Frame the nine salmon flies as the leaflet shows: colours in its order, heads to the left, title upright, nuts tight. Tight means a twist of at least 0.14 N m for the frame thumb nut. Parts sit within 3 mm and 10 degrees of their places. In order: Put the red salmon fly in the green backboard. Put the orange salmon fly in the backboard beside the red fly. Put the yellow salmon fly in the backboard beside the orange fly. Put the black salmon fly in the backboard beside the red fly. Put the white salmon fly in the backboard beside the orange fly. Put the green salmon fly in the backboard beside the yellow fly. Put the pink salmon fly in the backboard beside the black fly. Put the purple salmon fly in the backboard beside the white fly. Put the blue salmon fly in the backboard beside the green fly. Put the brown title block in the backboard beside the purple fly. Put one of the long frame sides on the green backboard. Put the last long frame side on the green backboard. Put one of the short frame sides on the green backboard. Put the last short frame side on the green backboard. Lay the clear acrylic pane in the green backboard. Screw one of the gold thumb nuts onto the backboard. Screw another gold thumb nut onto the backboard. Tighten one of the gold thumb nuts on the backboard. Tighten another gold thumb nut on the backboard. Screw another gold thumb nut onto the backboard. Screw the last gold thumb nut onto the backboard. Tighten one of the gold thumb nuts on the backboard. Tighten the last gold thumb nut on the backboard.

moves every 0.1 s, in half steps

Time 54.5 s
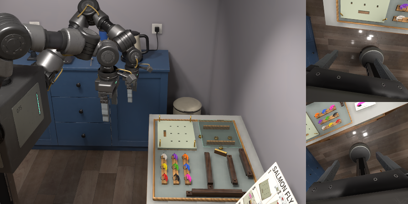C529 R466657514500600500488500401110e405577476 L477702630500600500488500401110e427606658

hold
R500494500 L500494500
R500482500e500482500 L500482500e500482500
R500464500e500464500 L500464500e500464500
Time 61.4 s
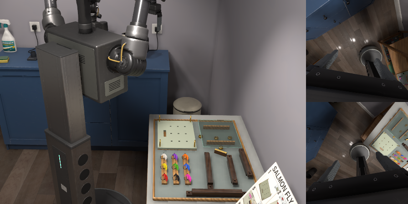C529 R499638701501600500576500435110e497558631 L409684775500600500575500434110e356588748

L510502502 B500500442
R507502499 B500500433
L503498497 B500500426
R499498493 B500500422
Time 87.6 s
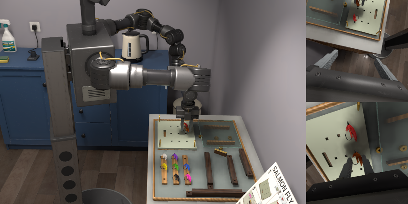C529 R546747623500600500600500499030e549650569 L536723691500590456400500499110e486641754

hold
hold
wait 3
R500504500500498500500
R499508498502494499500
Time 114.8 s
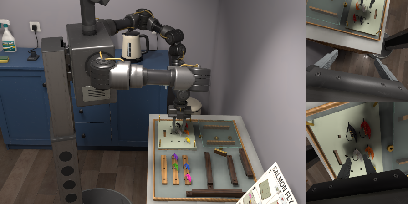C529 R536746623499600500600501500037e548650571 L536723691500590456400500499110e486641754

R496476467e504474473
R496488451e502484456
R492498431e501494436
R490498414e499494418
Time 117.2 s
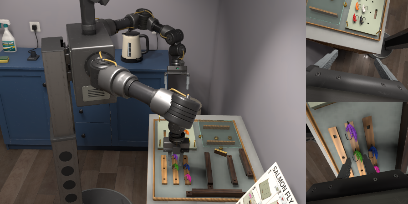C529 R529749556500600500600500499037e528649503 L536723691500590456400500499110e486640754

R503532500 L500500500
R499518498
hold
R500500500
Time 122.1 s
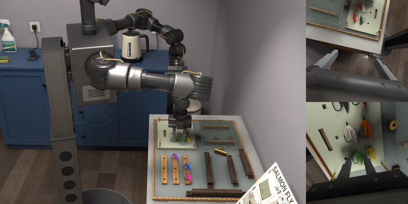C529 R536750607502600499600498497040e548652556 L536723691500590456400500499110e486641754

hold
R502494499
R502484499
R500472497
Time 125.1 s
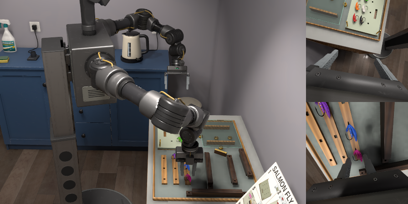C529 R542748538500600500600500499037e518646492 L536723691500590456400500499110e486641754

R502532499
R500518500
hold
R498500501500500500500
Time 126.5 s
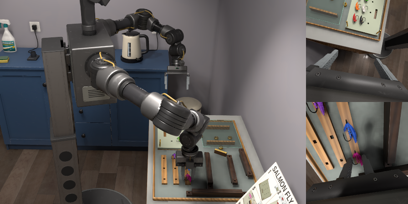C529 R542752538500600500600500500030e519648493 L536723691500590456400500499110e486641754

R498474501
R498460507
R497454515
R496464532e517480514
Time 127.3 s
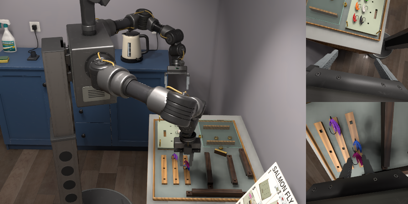C529 R540743549501600500600499500030e527644501 L536723691500590456400500499110e486641754

R485500612501500502500
R482500619
R482500619e562506615
R482500619e556502620
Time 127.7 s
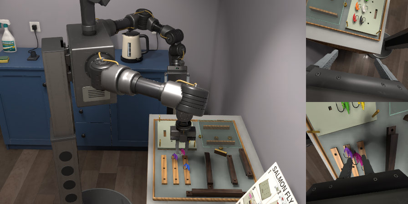C529 R537743571500600500600500500030e539646521 L536723691500590456400500499110e486641754

R482500619e549500624
R481500618
R481500618
R483500616
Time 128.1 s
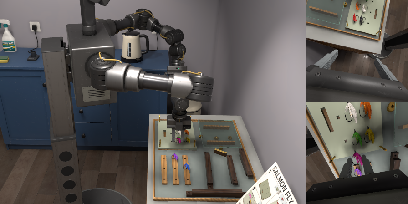C529 R533743597500600500600500500030e548647545 L536723691500590456400500499110e486641754

R482500619
R482498619e503506625
R483498616e497502618
R485500609502500499500e490502610
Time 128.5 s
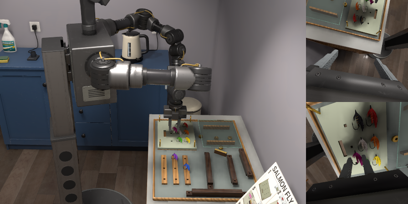C529 R530743620500600500600500500030e549648569 L536723691500590456400500499110e486640754

R486504598
R489510580
R490516563
R492518543
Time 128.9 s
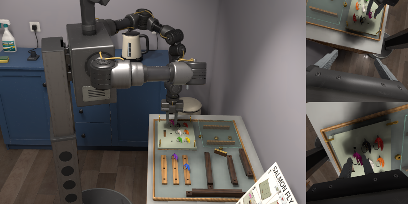C529 R527745637500600500600500500030e546650586 L536723691500590456400500499110e486641754

R496516527
R497510513
hold
R500500500
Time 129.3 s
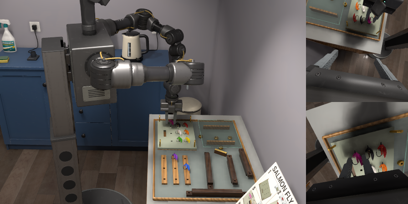C529 R527747641500600500600500500030e545652589 L536723691500590456400500499110e486641754

hold
hold
R500506500
R500510500497500500500
R500514500
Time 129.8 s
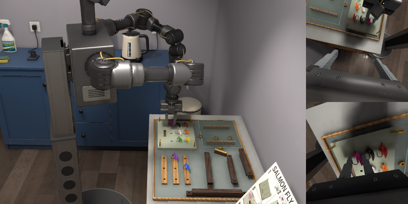C529 R527748641500600500600500500030e545653590 L536723691500590456400500499110e486641754

R500512500
R500510500
hold
hold
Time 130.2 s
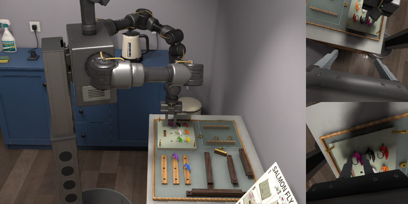C529 R527750641500600499600500500030e544654590 L536723691500590456400500499110e486641754

hold
hold
R500500500500500500510
R500500500500500500507
hold
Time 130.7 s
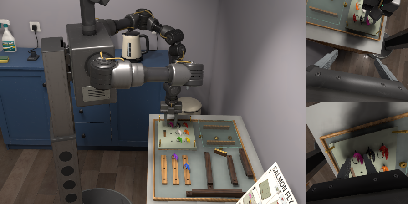C529 R527750641501600499600499500040e544654590 L536723691500590456400500499110e486641754

hold
R499494498
R499484498
R502474496
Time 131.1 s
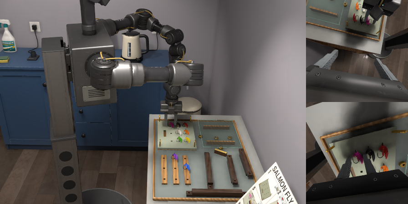C529 R527749641501600499600499500037e544653590 L536723691500590456400500499110e486641754

R501466492
R500468479
R499480462e510480468
R502492441e513486453
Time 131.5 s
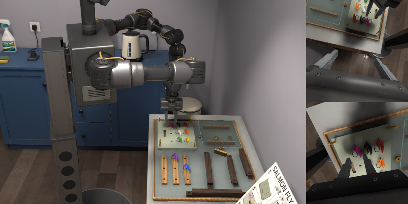C529 R527743637501600499600499500037e546649586 L536723691500590456400500499110e486641754

R503498422
R502500407
R502500394
R501500387500502500500
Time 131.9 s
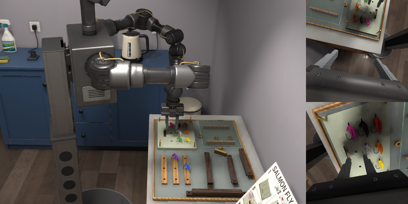C529 R527743623501600499600499500037e549648570 L536723691500590456400500499110e486641754

R500500382
R500500382e495494379
R502500381e487490378
R503500388e479492385
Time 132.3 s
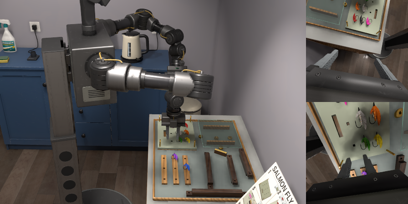C529 R528743597501600500600499499037e548647547 L536723691500590456400500499110e486641754

R503500398e475496386
R502504412e472500401
R501508429e473504421
R500510448e480502441
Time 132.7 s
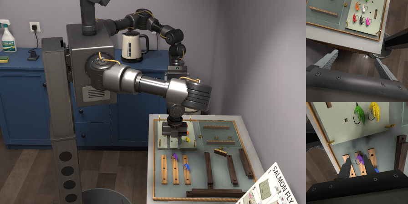C529 R528744579501600500600499499037e542647527 L536723691500590456400500499110e486641754

R500508466
R500506482500500500500
hold
hold
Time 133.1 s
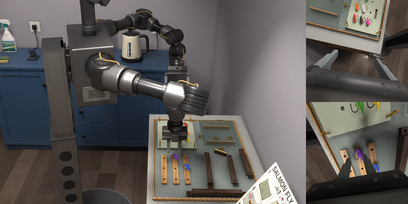C529 R528745574501600500600499499037e540648522 L536723691500590456400500499110e486641754

hold
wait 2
R504516499501500502500
R507530499501498502500
R506538498
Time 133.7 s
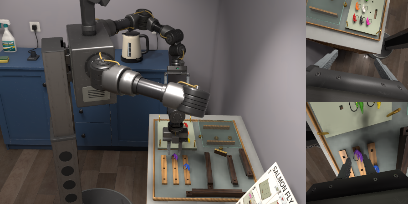C529 R529748574500600500600500499037e540650521 L536723691500590456400500499110e486641754

R503532500
R500520500
hold
hold
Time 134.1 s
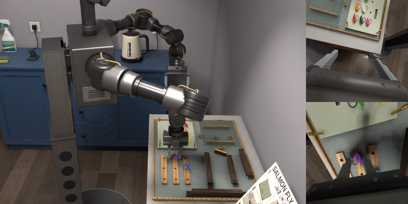C529 R529752574500600500600500500037e539653522 L536723691500590456400500499110e486641754

R500500500500500500496
hold
hold
R500498500500500500496
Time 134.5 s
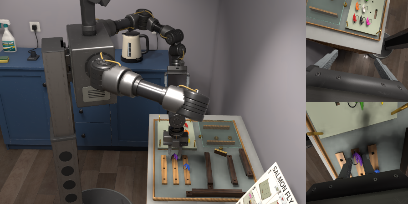C529 R529753574500600500600500500033e539653522 L536723691500590456400500499110e486641754

hold
R500498500500500500496
hold
R500500500500500500496
hold
R500490500
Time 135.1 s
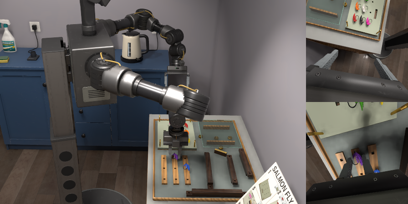C529 R529752574500600500600500500030e539653521 L536723691500590456400500499110e486641754

R498480501
R500468506
R499464511
R498470525
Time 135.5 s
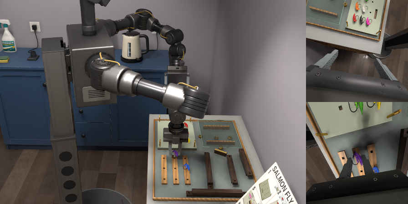C529 R529748574500600500600500500030e540650522 L536723691500590456400500499110e486641754

R498484541
R498496559
R498500575e529500585
R496500592e531498602
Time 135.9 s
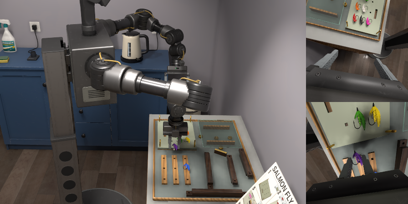C529 R529745585500600500600500500030e544649533 L536723691500590456400500499110e486641754

R494498602e527498610
R495498609
R495500609
R495500600
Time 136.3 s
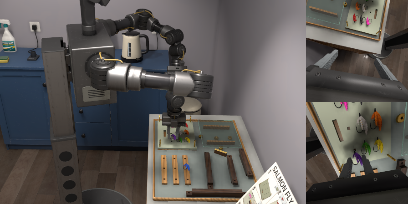C529 R528745606500600500600500500030e549649555 L536723691500590456400500499110e486641754

R495502588
R497504571
R498508557
R498508538
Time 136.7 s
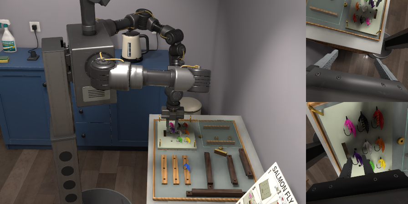C529 R527746620500600500600500500030e548651570 L536723691500590456400500499110e486641754

R498508523
R501504510
R500502503
R500500500
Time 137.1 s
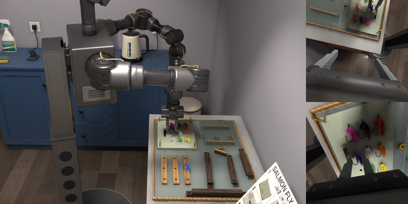C529 R527747624500600500600500500030e548652573 L536723691500590456400500499110e486641754

hold
hold
R499502498499504498500
R497506500497506497500
R497510500e497502515
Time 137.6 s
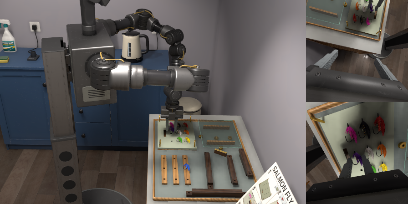C529 R527748624501600499600499497030e548653574 L536723691500590456400500499110e486641754

R500512500
R500512500
R500512500
hold
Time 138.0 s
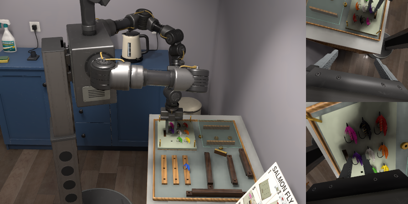C529 R527750624501600499600499497030e548654575 L536723691500590456400500499110e486641754

hold
hold
R500500500499500498510
R499500498499500498506
hold
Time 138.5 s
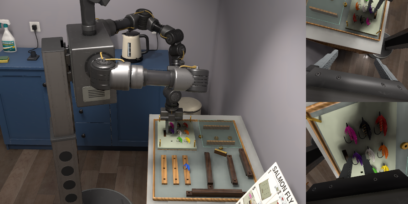C529 R527750624502600499600498497030e548654576 L536723691500590456400500499110e486641754

hold
hold
hold
R500494500
